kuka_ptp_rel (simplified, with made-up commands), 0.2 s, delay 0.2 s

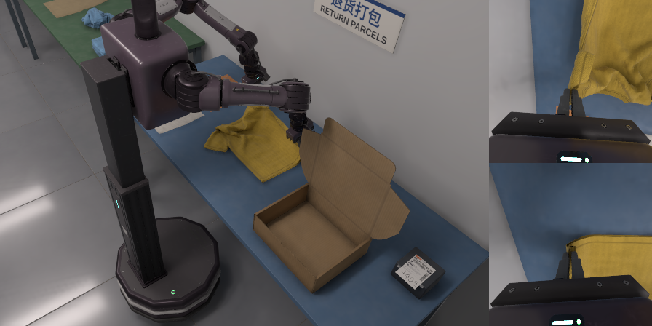R joints 88 36 -123 81 -44 -8 -135, 581 -234 891, 27 1 -96, -96 -1 -27, 4. L joints 98 16 -123 82 -53 -6 68, 591 83 970, 32 1 -95, -95 -1 -32, 4. Torso joints 849. Base. Camera -424 -1102 2042, 45 56 -70, 80 -60 4

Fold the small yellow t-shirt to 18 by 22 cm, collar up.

R: PTP_REL {A1 -1.78, A2 -2.29, A3 -0.07, A4 -4.55, A5 1.08, A6 1.55, A7 -1.00}
R: GRIP(5.9)
L: PTP_REL {A1 -2.58, A2 -1.97, A3 -0.69, A4 -5.49, A5 1.98, A6 0.70, A7 -2.25}
L: GRIP(0.0)
